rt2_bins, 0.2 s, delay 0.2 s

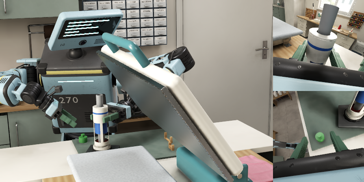R 472 32 100, -13 76 -64, 98 17 0, 63. L 610 161 153, 77 -64 -6, -64 -77 0, 57. Camera 2248 371 622, -98 -4 -22, -3 100 -3

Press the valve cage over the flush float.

0 128 128 128 128 128 128 110 127 127 123 128 128 128 147
